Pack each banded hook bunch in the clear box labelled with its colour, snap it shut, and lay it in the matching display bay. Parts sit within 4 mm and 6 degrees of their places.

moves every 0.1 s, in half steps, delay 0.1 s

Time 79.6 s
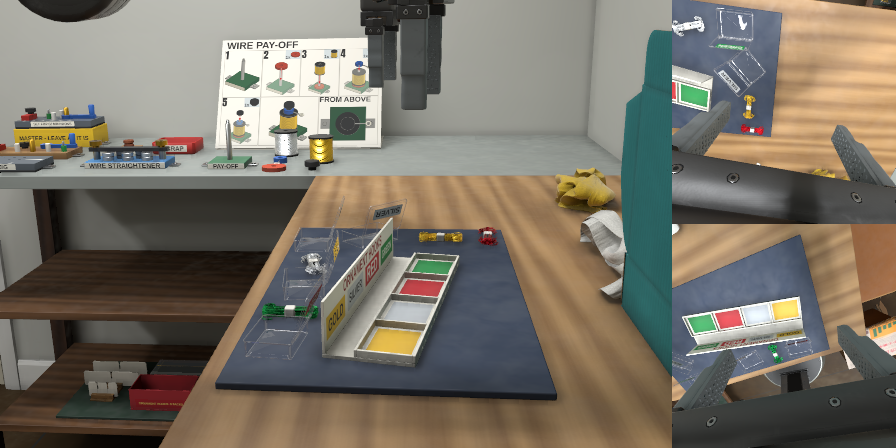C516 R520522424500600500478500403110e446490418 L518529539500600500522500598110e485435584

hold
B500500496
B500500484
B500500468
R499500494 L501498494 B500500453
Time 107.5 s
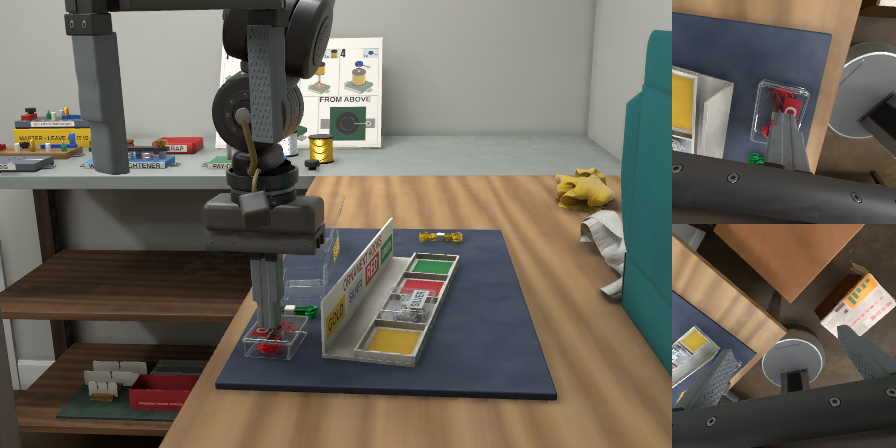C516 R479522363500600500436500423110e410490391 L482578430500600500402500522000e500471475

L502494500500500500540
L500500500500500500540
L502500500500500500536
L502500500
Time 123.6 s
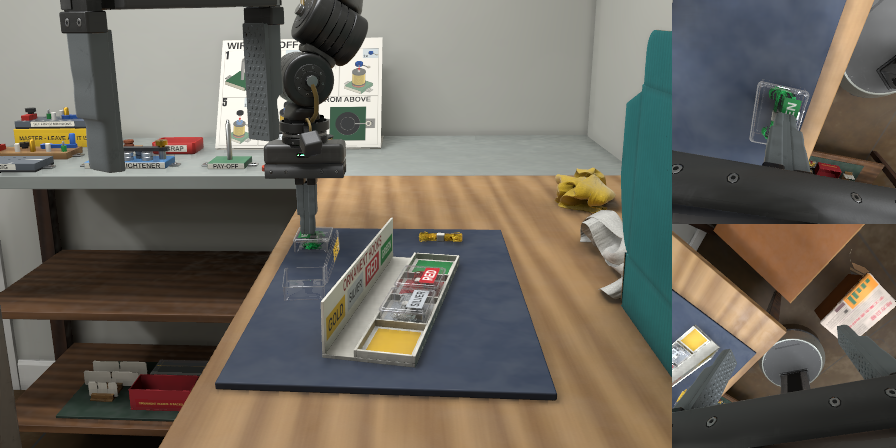C516 R479522363500600500436500423110e410490391 L489579515500600500400500509000e506464556

L500508500
L500496500
L508488499e508486497
L514482498500498500540e508484497
L510486498500498500540
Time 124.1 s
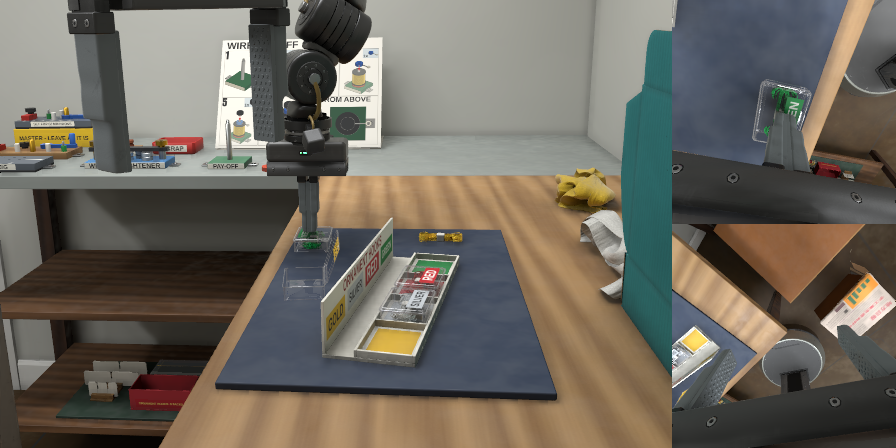C516 R479522363500600500436500423110e410490391 L490578515500600500400500509000e506463556

L502494500500500500540
L500498500500500500540
L500500500500500500540
hold
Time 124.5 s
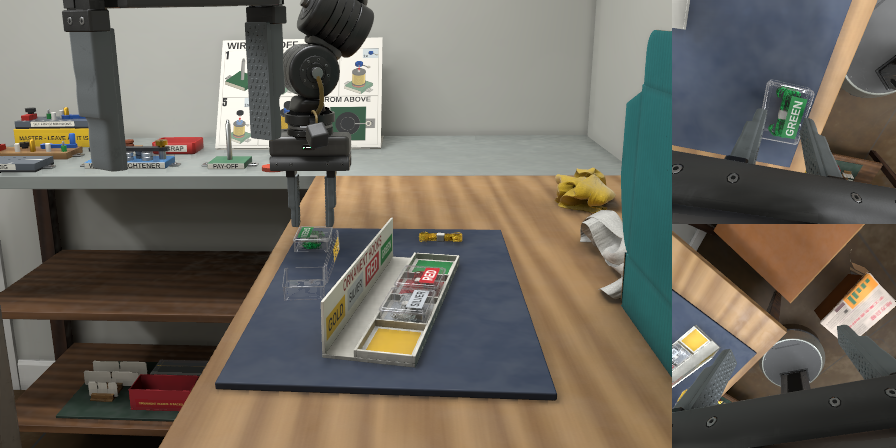C516 R479522363500600500436500423110e410490391 L491576514500600500400500508045e507461556

hold
hold
hold
hold
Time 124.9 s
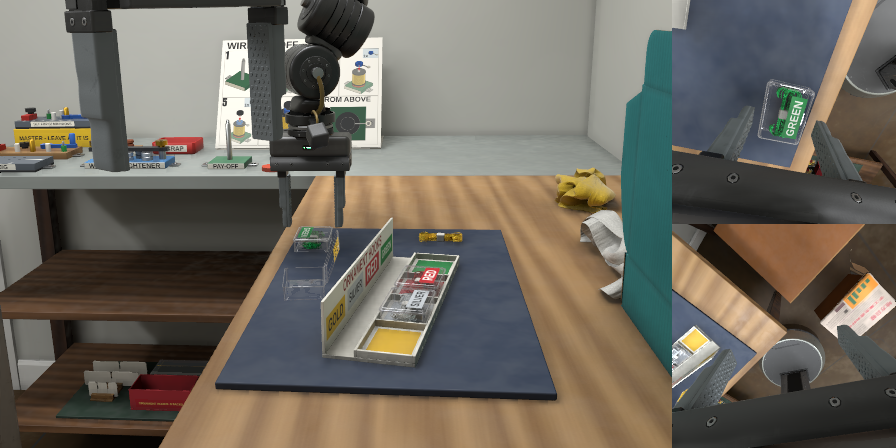C516 R479522363500600500436500423110e410490391 L490576515500600500400500508063e507461556

hold
L500510500
L500520500
L500524500
L500522498500500500485
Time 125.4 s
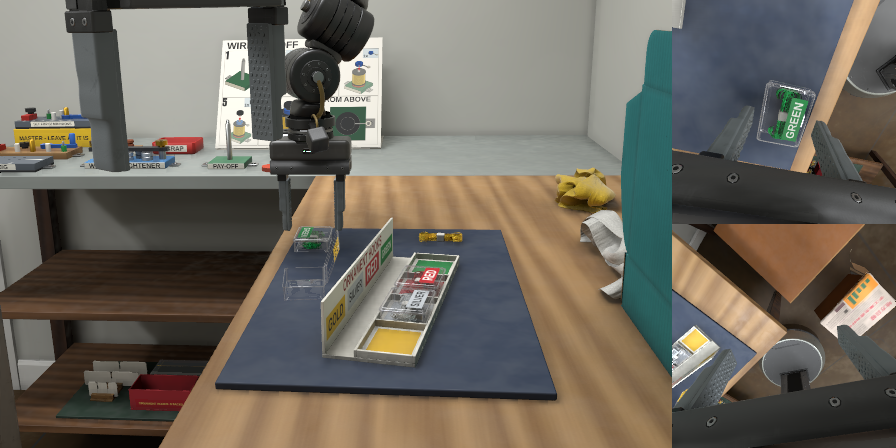C516 R479522363500600500436500423110e410490391 L491579515500600500400500508063e507462555

L500514500
hold
L500502500500500500496
L500498500
L500484500
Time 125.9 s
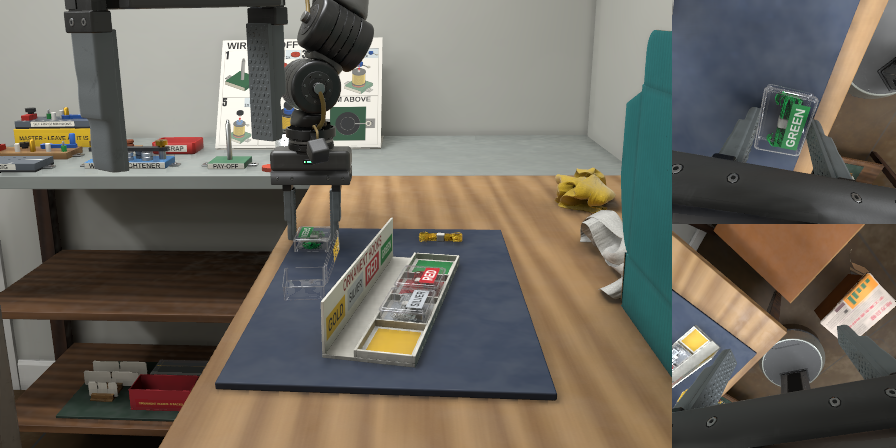C516 R479522363500600500436500423110e410490391 L490581515500600500400500508050e506464554

L502462500500498498500
L503430495500490500500
L511408490500476500500
L521424480500452500500
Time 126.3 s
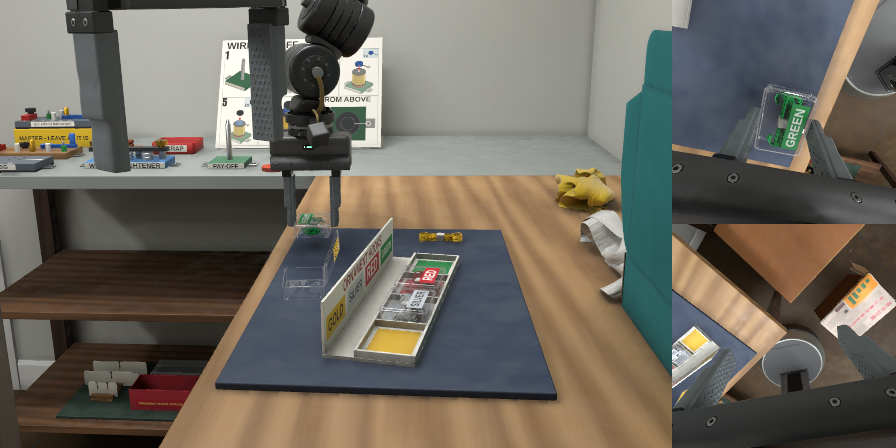C516 R479522363500600500436500423110e410490391 L491574514500600500400500506050e507460557

L530456475502432500500
L538482470502420502500
L541496467500418500500e514500471
L537500468500418500500
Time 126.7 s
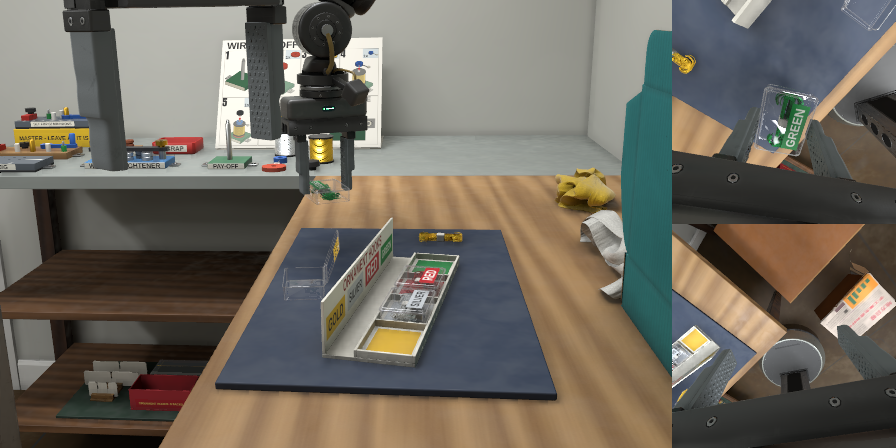C516 R479522363500600500436500423110e410490391 L497563510500600500407500462050e509455557

L538498470500420500500
L536498470500420500500
L536500470500420498500
L538500470502418498500
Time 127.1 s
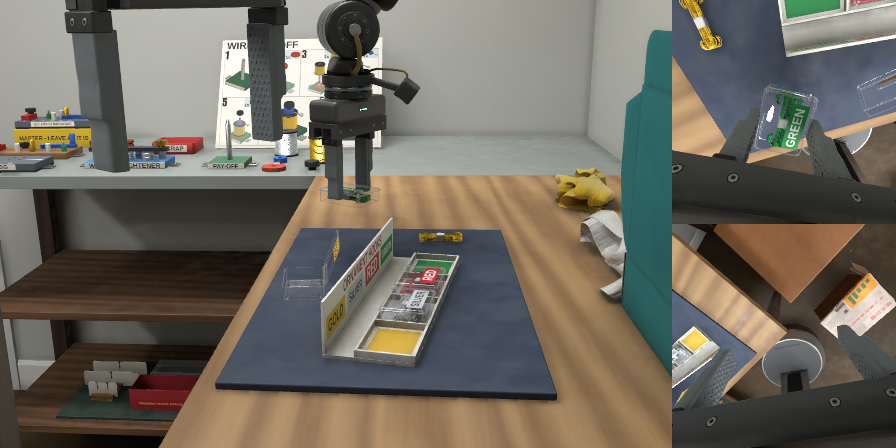C516 R479522363500600500436500423110e410490391 L505563503500600500443500418050e511455552

L537500468500418500500
L537500468500418500500
L536500470500418500500e507506470
L536500470500420500500
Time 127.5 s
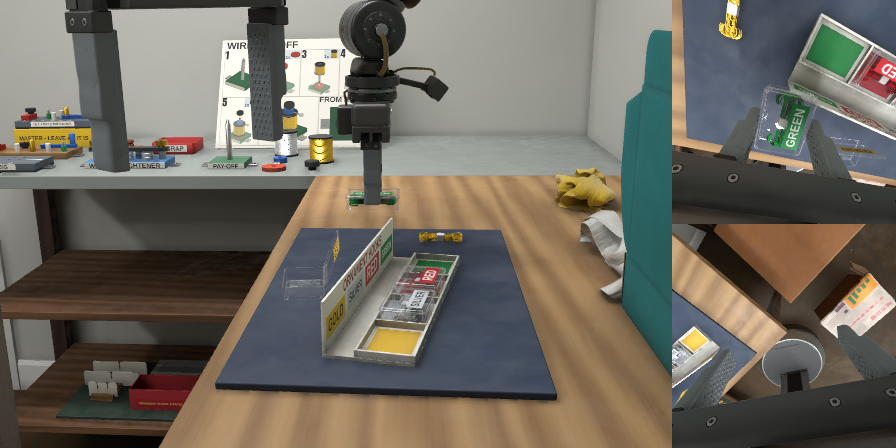C516 R479522363500600500436500423110e410490391 L513563496500600500499500400050e512458547

L538500470500420500500
L538500470500420500500
L537500468500420498500
L536500470500418500500
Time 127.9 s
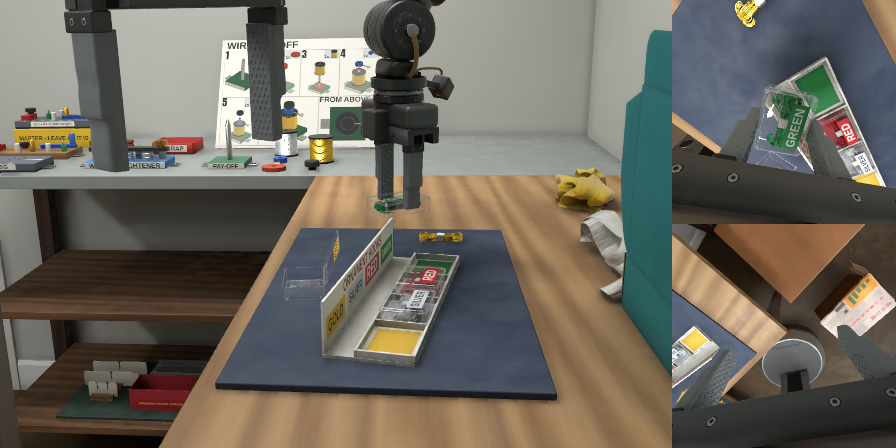C516 R479522363500600500436500423110e410490391 L520563490500600500555500416050e513460540

L536506470500420500500
L530532475500432500500
L523558480500446498500
L514562488500468498500
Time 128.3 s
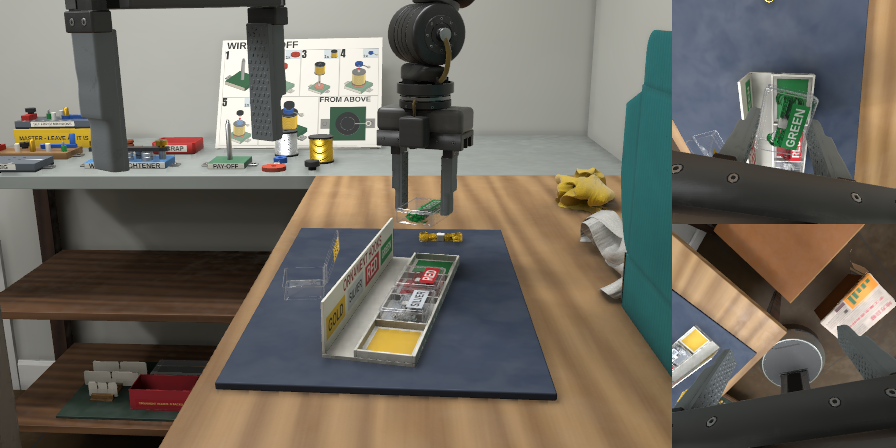C516 R479522363500600500436500423110e410490391 L528566484500600500591500458050e513464534

L505548495
L502526500500498500500
hold
hold
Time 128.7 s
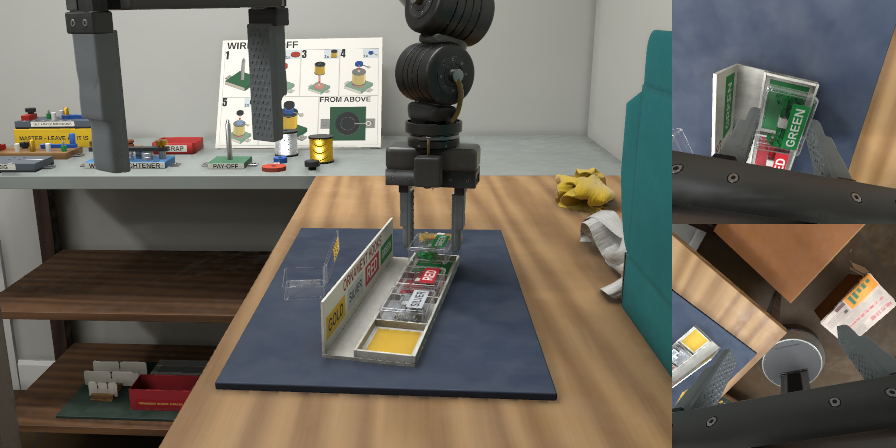C516 R479522363500600500436500423110e410490391 L530576482500600500596500472050e511471528

hold
hold
L498508500
L498516502
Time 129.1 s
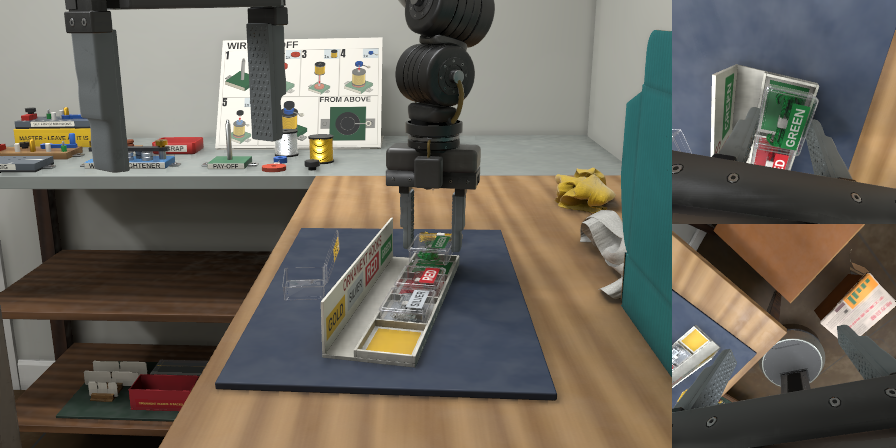C516 R479522363500600500436500423110e410490391 L530576482500600500596500472050e511471528

L498522502
L500522500
hold
Le503498493
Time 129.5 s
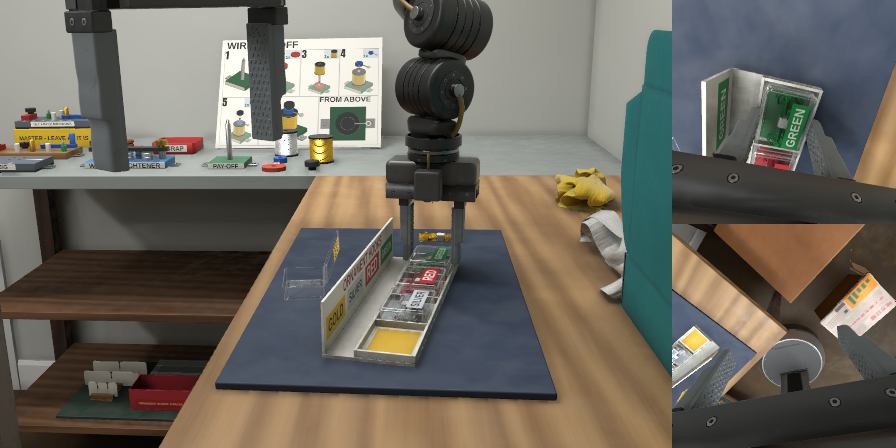C516 R479522363500600500436500423110e410490391 L530580483500600500596500472050e510473527

L500500500
hold
hold
L500500500500500500510
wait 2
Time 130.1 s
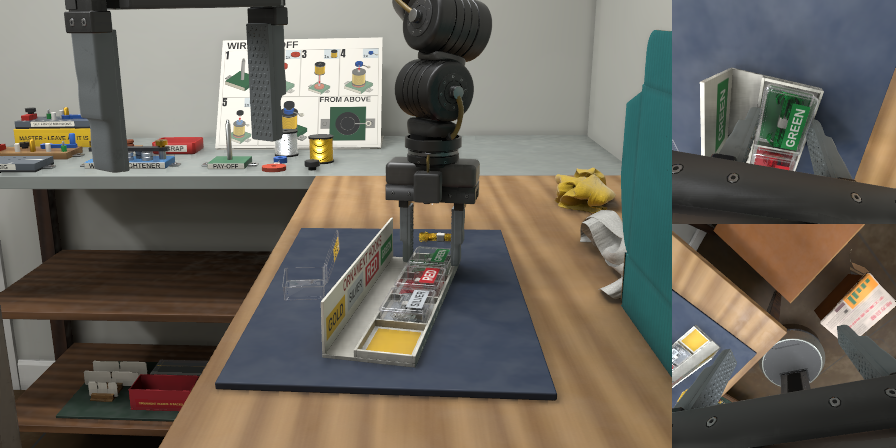C516 R479522363500600500436500423110e410490391 L530580483500600500596500472050e510473526

hold
hold
hold
L498492500
L500478500
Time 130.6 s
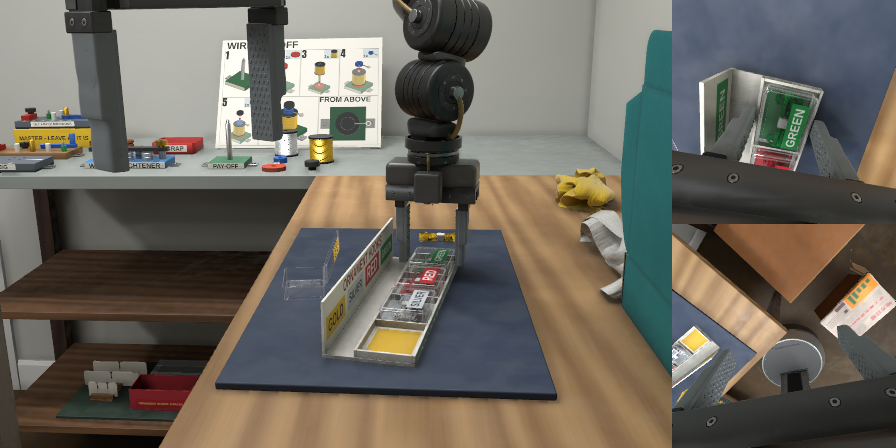C516 R479522363500600500436500423110e410490391 L530580483500600500596500472060e510473526

L501464506500506500500
L502458514500518500500
L505466530500536500470
L510482549500556500500
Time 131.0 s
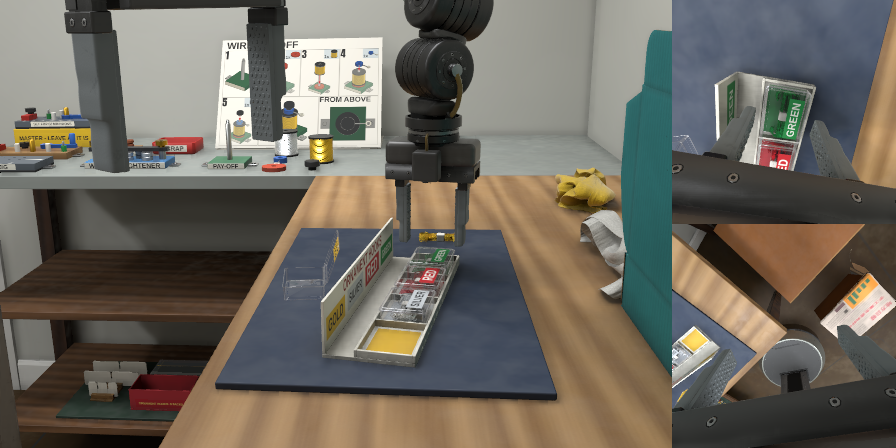C516 R479522363500600500436500423110e410490391 L530573484500600500593500463060e511469530

L514496561500570500500
L514500563500576500500
L512500563500578500500
L512500563500576500500
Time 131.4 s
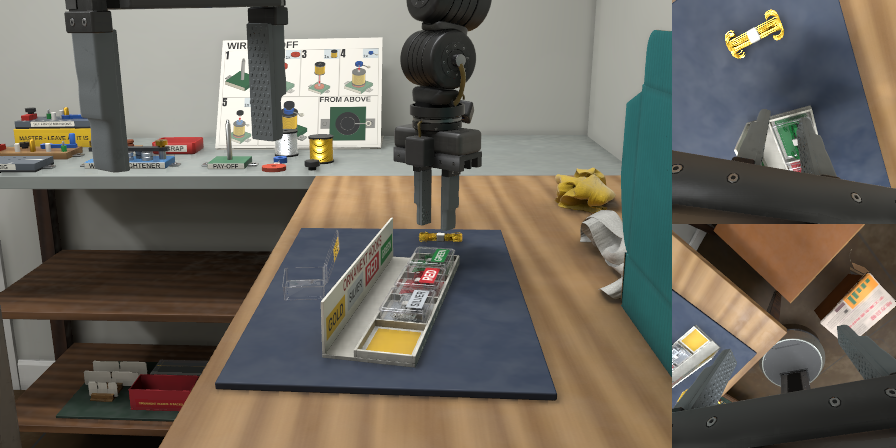C516 R479522363500600500436500423110e410490391 L533572497500600500564500423030e512464538

L512500563500576500500e501474530
L514498563500576500500
L514504561500574500500
L511516557500566500500
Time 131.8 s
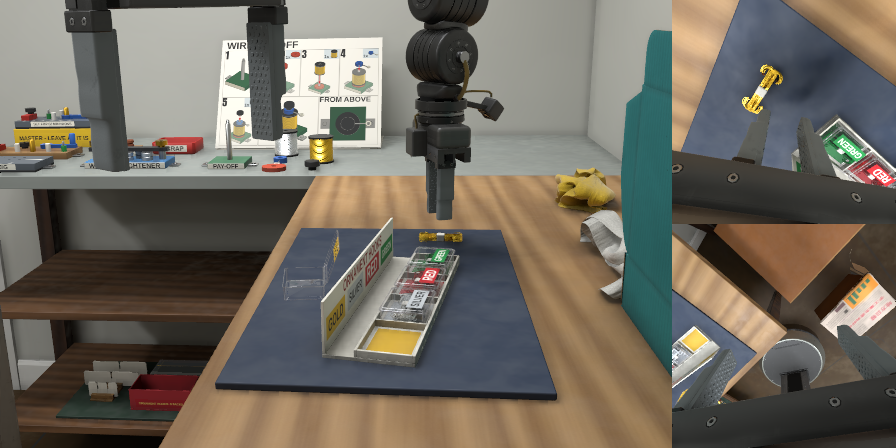C516 R479522363500600500436500423110e410490391 L536572510500600500514500401030e512458545

L507526541500550500500
L504532522500526500500
L501526504500510500500
L500514500
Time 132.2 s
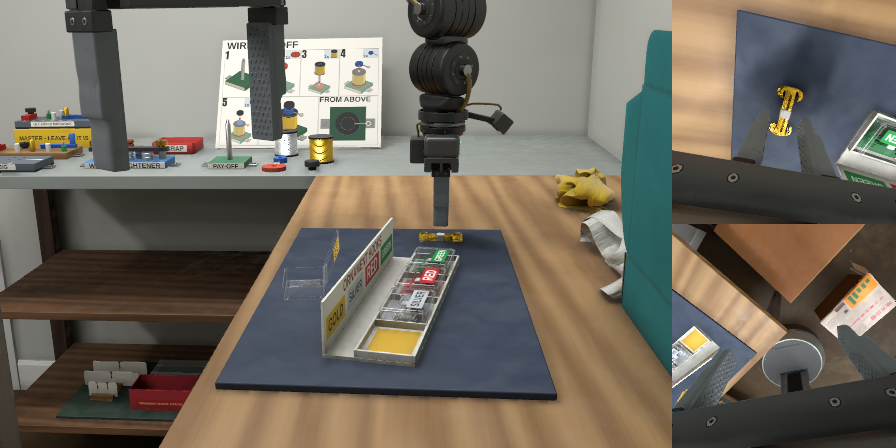C516 R479522363500600500436500423110e410490391 L537578517500600500485500401030e511459547

hold
hold
hold
L499506496
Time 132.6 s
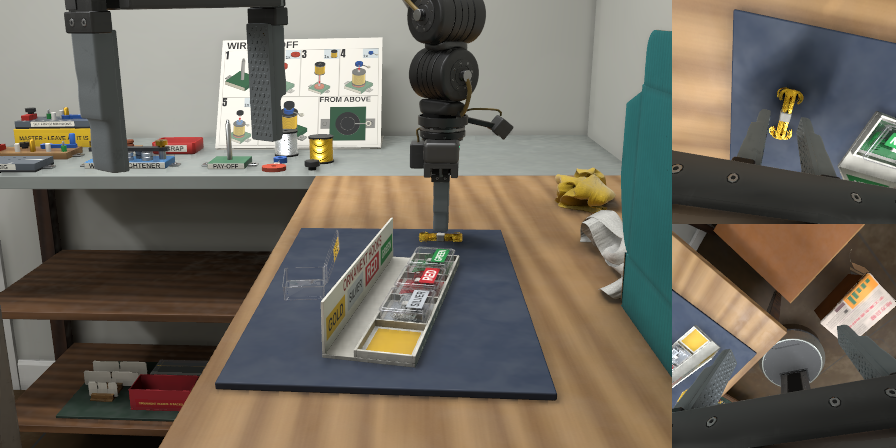C516 R479522363500600500436500423110e410490391 L537579517500600500484500401030e511461546

L499514494500498500500
L499520494
L500522498500500500479
L498514500500500500500
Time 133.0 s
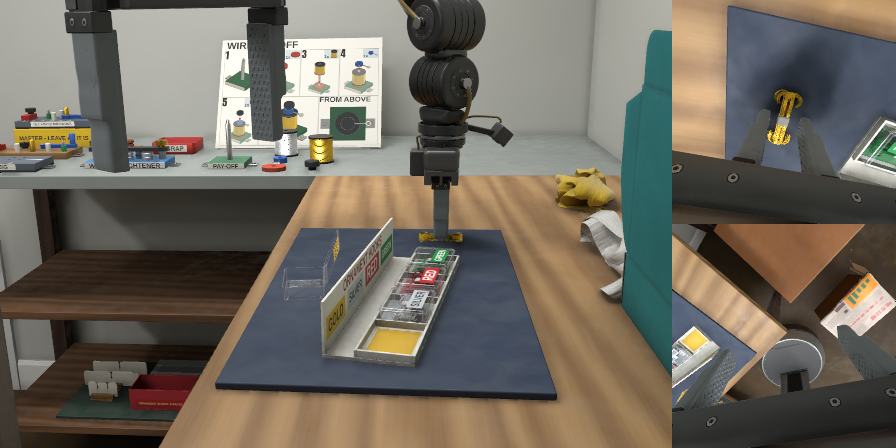C516 R479522363500600500436500423110e410490391 L537582516500600500485500401030e511463544

L498504502
hold
L500498500
L500484500500500500497
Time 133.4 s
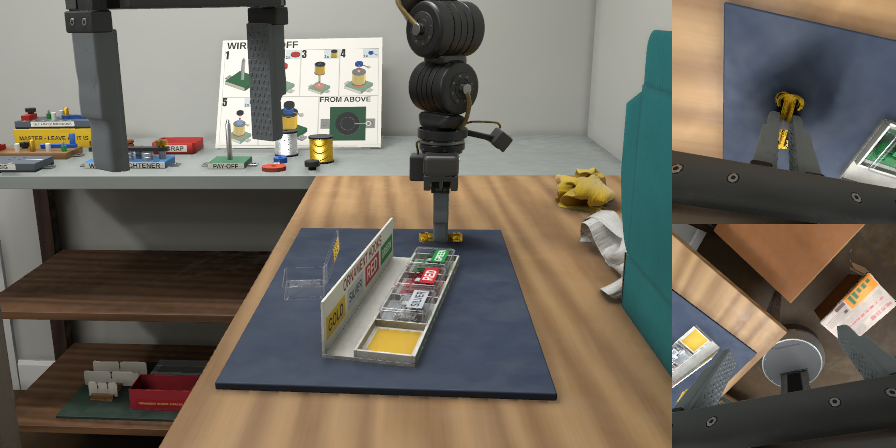C516 R479522363500600500436500423110e410490391 L537583516500600500485500401011e510464543

L500466498
L495438497500504500500
L488416488500510500500
L466416467500526500500
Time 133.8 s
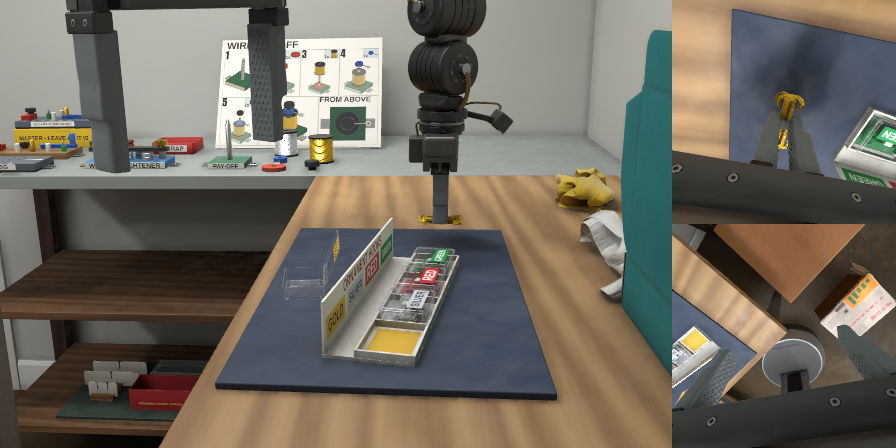C516 R479522363500600500436500423110e410490391 L536574516500600500483500401011e511459547

L444432444500546500500
L427462425500562500500e515480477
L417486412500570500500
L410500407500574502500
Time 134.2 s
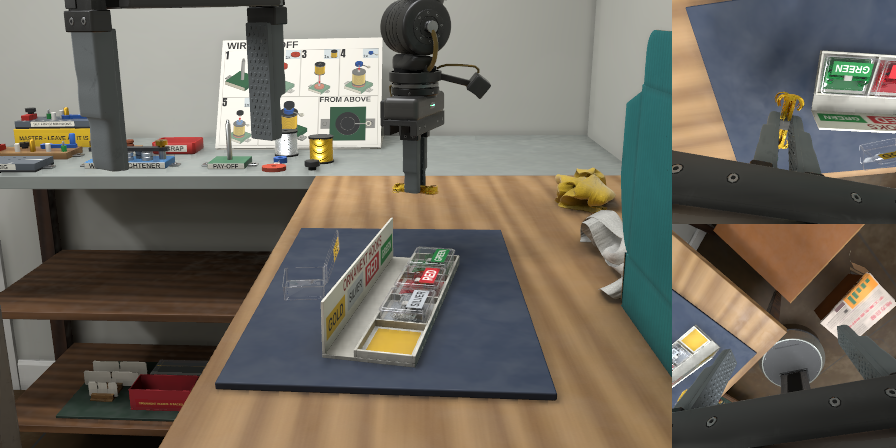C516 R479522363500600500436500423110e410490391 L524562504501600500450500413011e513451549

L411502411500574502500
L411500411500576500500
L411500411500576500500
L413504413500572502500e505522396
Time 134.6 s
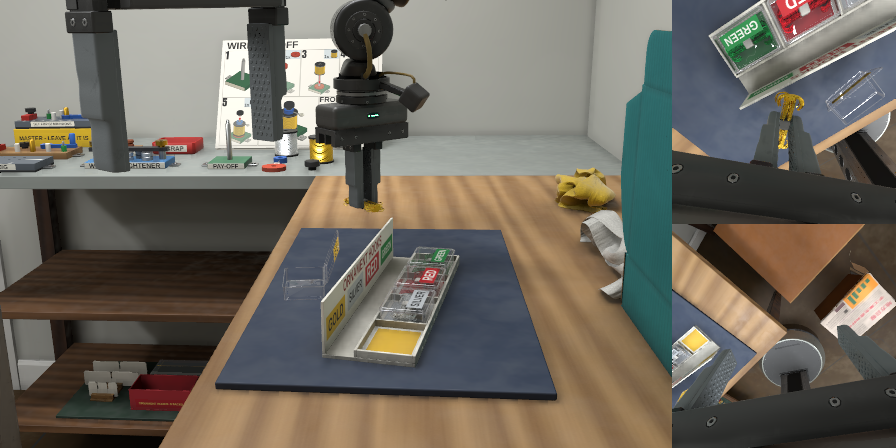C516 R479522363500600500436500423110e410490391 L506562485500600500412500452011e516454535

L422512419500564502500e499522397
L439538439500550500500e490534414
L459562460500534500500
L477562481500518500500
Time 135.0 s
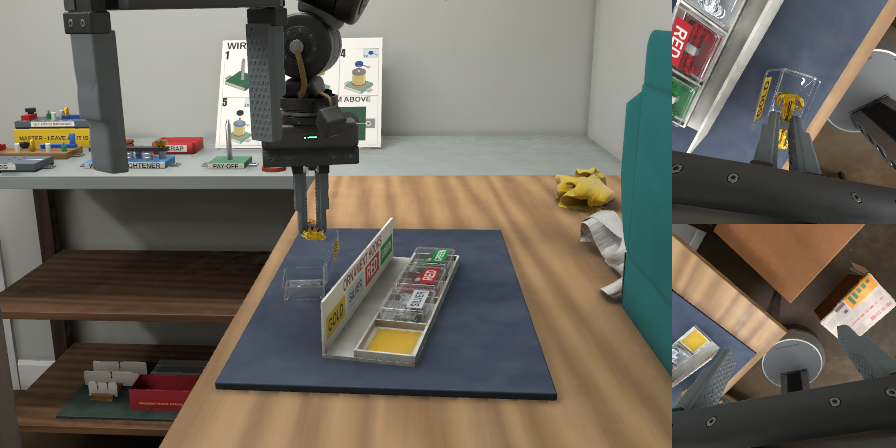C516 R479522363500600500436500423110e410490391 L491568470500600500400500493011e516460515

L493542493
L500522500
hold
hold
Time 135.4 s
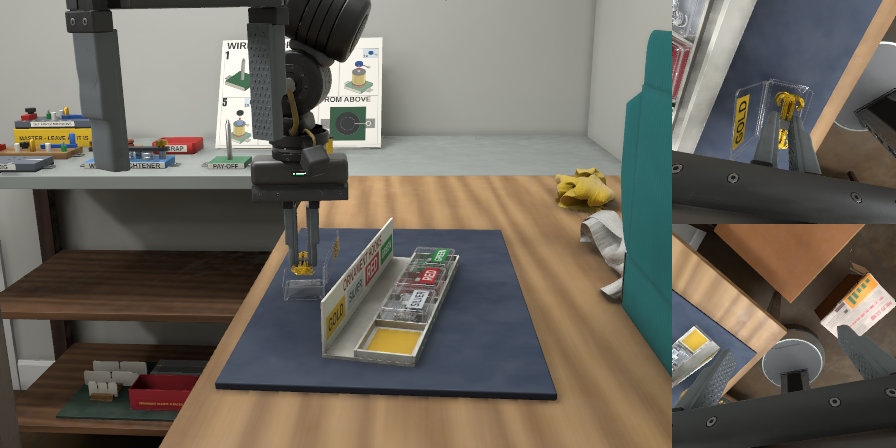C516 R479522363500600500436500423110e410490391 L489576469500600500400500498011e513467510

hold
hold
L500508502
L502514502
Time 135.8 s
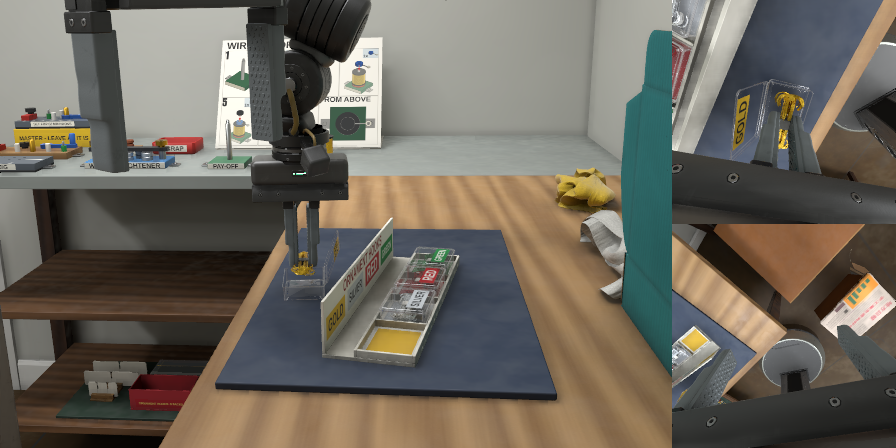C516 R479522363500600500436500423110e410490391 L489576468500600500400500497011e513467510

L500522502
L500524500
L498524500
L500520500
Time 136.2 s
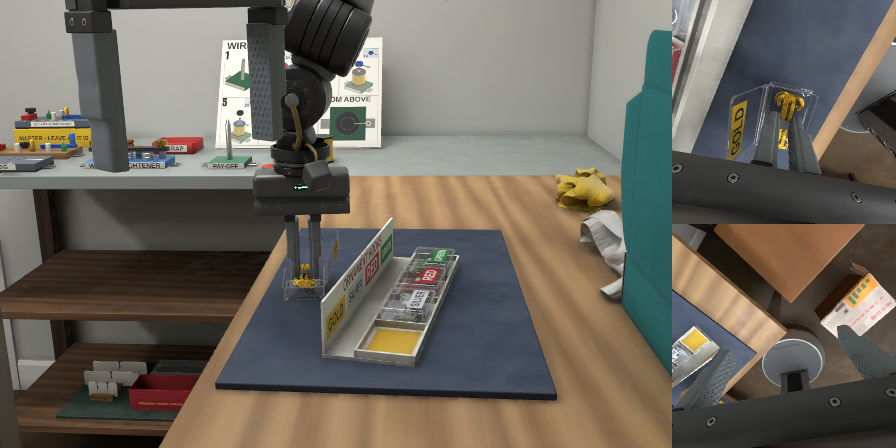C516 R479522363500600500436500423110e410490391 L489581469500600500400500497011e512469510

L500512500
hold
hold
L498500500500500500508
hold
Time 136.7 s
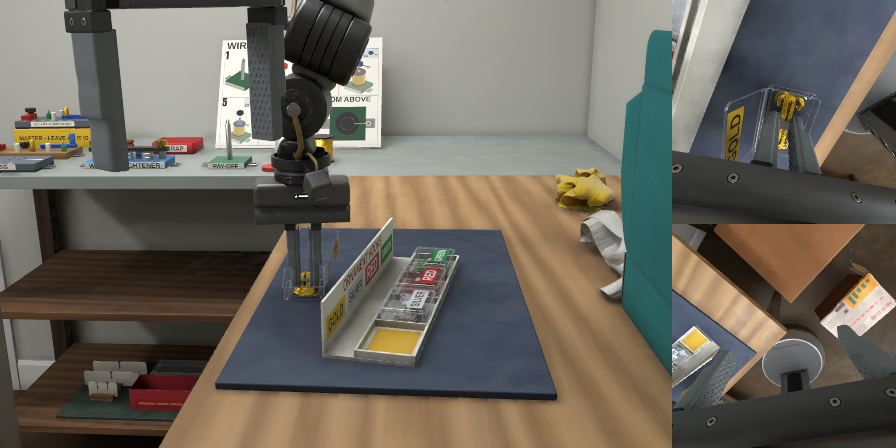C516 R479522363500600500436500423110e410490391 L489583469500600500400500497011e511471509

L500500500
hold
L500492500
L498476498
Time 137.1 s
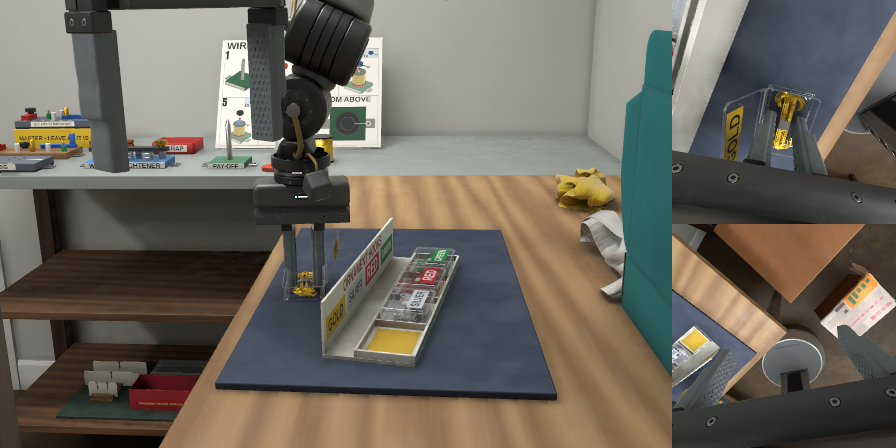C516 R479522363500600500436500423110e410490391 L489583469500600500400500497019e511471509

L500454498
L504430499
L516422501500500500481
L533432501
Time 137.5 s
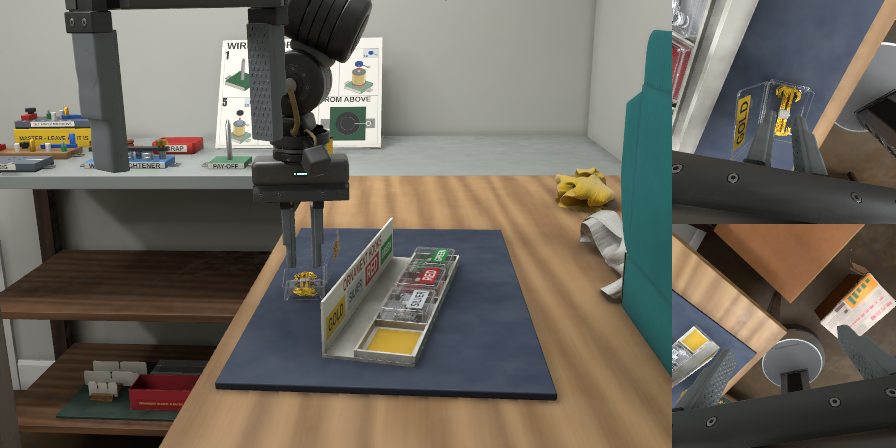C516 R479522363500600500436500423110e410490391 L489574469500600500400500497019e513466511

L551456502
L565480502
L563502502
L545520501
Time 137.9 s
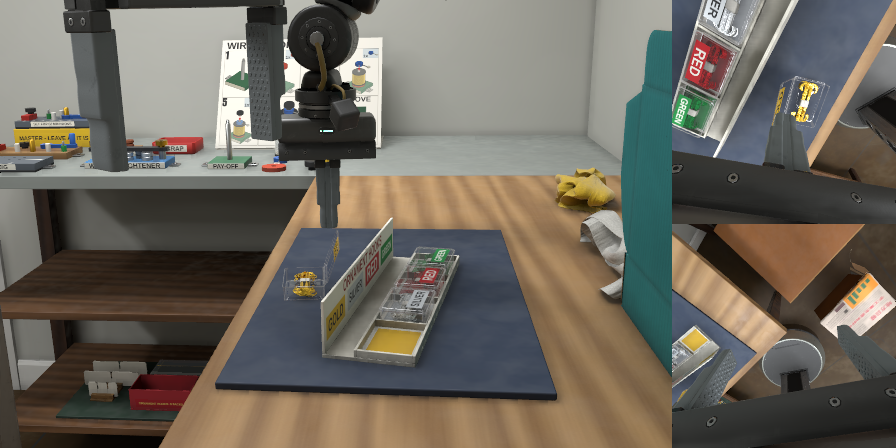C516 R479522363500600500436500423110e410490391 L499564469500600500400500497000e517457515

L522532500
L502534500
L480526499
L459510499e496508490
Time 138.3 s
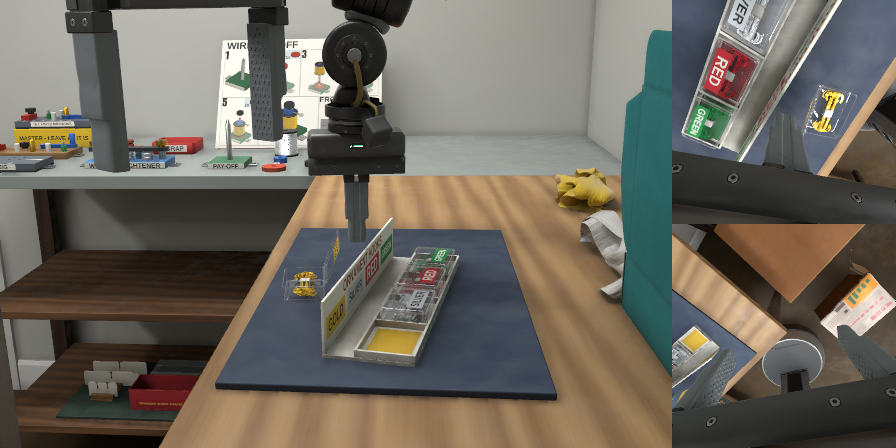C516 R479522363500600500436500423110e410490391 L505569469500600500400500497000e516460514

L447500498
L445496499
L447506498
L453520497
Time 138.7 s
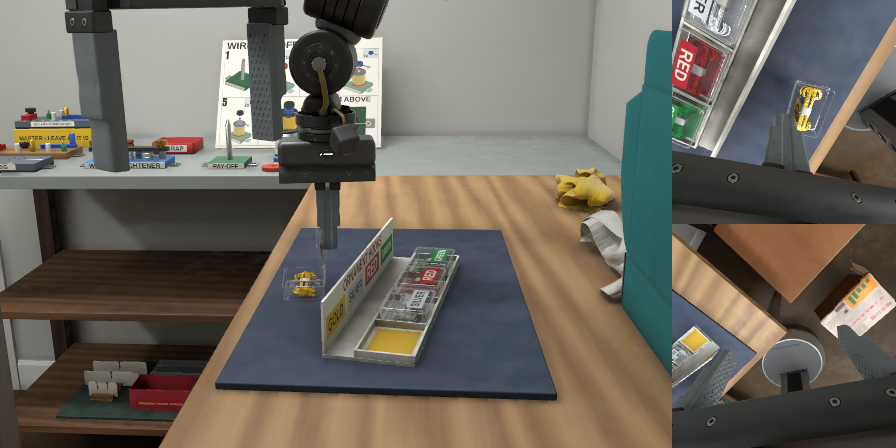C516 R479522363500600500436500423110e410490391 L495570469500600500400500497000e515462513

L464534500
L476540500
L486536500
L494528501
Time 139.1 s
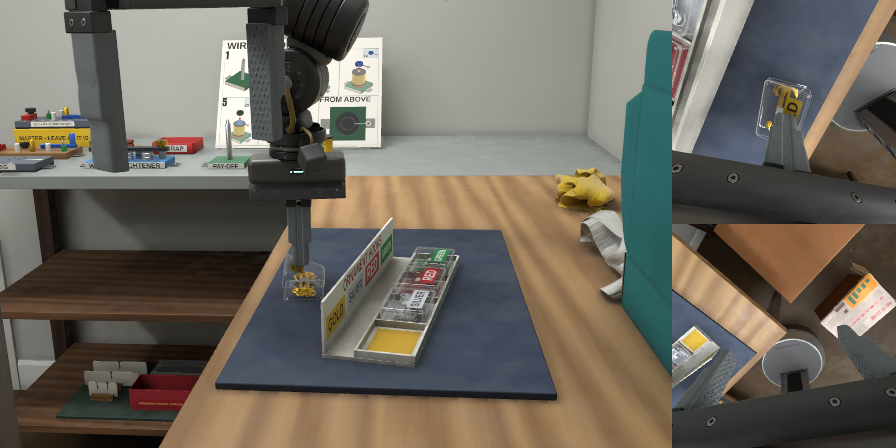C516 R479522363500600500436500423110e410490391 L488576468500600500400500497000e512468510

L498520500
L498522500
L498524500
hold
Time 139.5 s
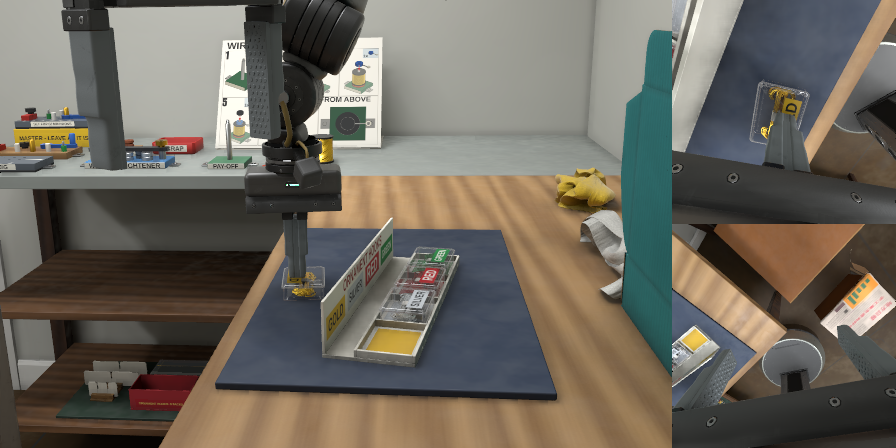C516 R479522363500600500436500423110e410490391 L487579468501600500400501497000e511470509

hold
L498510500
L500496502
L506488501
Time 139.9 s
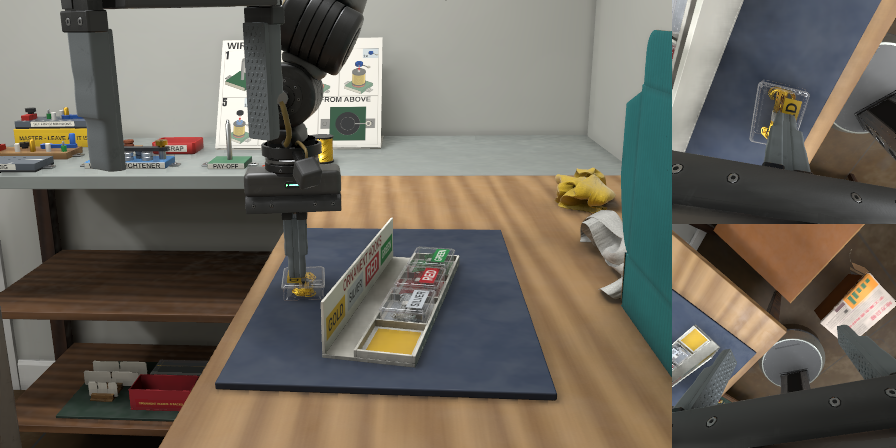C516 R479522363500600500436500423110e410490391 L487579468501600500400501497000e511470509

L512484500500500500540
L508486499500500500540
L502494500500500500540
L500500500500500500540
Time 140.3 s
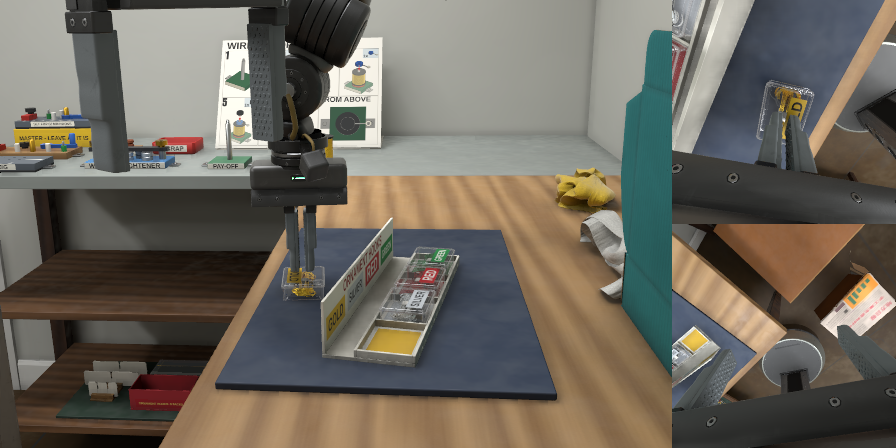C516 R479522363500600500436500423110e410490391 L489577468500600500400500497013e512468510

L502500500500500500536
hold
hold
hold
